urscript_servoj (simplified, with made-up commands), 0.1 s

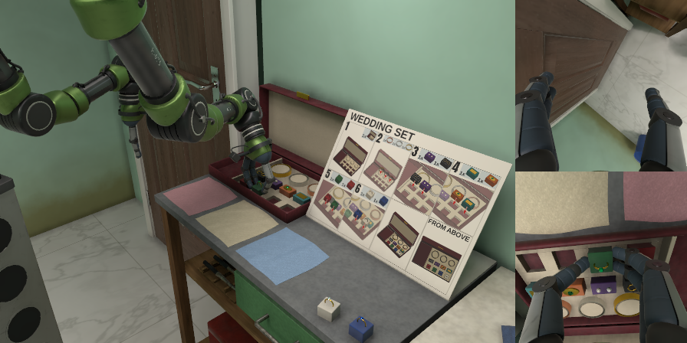R joints -11 26 55 -34 -102 -58, 576 -188 837, 0 0 -100, 37 93 0, 29, tips 0 -24 145, 12 23 147, -12 22 147. L joints 0 14 85 0 -110 0, 596 221 905, 48 0 -88, -88 0 -48, 126, tips 0 75 145, 12 -74 147, -12 -74 147. Torso joints 734. Camera -424 -798 1514, 75 46 -47, 51 -86 -4
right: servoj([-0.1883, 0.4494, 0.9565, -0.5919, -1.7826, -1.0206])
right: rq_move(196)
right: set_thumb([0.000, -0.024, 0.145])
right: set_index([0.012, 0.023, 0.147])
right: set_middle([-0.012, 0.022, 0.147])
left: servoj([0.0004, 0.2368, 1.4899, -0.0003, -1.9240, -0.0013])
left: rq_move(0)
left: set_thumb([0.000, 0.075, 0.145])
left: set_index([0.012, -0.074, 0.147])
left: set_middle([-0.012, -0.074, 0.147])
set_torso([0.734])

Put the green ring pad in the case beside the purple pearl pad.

right: servoj([-0.1883, 0.4508, 0.9513, -0.5915, -1.7794, -1.0179])
right: rq_move(225)
right: set_thumb([0.000, -0.015, 0.142])
right: set_index([0.012, 0.014, 0.144])
right: set_middle([-0.012, 0.014, 0.144])
